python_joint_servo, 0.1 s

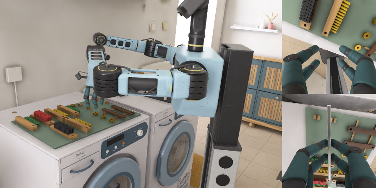R joints 89 57 -80 84 -92 98 51, 529 -346 1015, 1 0 -100, -91 42 -1, 0, tips 19 -7 130, 19 8 131, -19 8 131, -19 -7 131. L joints 88 12 -83 86 -92 97 -26, 462 -14 997, 0 0 -100, -17 -99 0, 42, tips 18 29 131, 19 -29 131, -19 -30 131, -19 30 131. Torso joints 700. Base. Camera 165 1114 1420, 8 -95 -30, -99 -10 6
right.servo_j([1.556, 1.003, -1.396, 1.466, -1.606, 1.719, 0.887])
right.gripper.move(0.000)
right.move_thumb(0.019, -0.007, 0.130)
right.move_index(0.019, 0.008, 0.131)
right.move_middle(-0.019, 0.008, 0.131)
right.move_ring(-0.019, -0.007, 0.131)
left.servo_j([1.541, 0.217, -1.442, 1.496, -1.608, 1.692, -0.462])
left.gripper.move(0.042)
left.move_thumb(0.018, 0.029, 0.131)
left.move_index(0.019, -0.029, 0.131)
left.move_middle(-0.019, -0.030, 0.131)
left.move_ring(-0.019, 0.030, 0.131)
torso.move(0.700)
base.move(0.000, 0.000, 0.000)

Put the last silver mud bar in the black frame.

right.servo_j([1.549, 1.152, -1.363, 1.805, -1.538, 1.751, 0.898])
right.move_thumb(0.019, 0.016, 0.116)
right.move_index(0.019, -0.028, 0.104)
right.move_middle(-0.019, -0.028, 0.104)
right.move_ring(-0.019, 0.026, 0.106)
left.servo_j([1.541, 0.217, -1.442, 1.497, -1.609, 1.692, -0.463])
left.move_middle(-0.019, -0.030, 0.132)
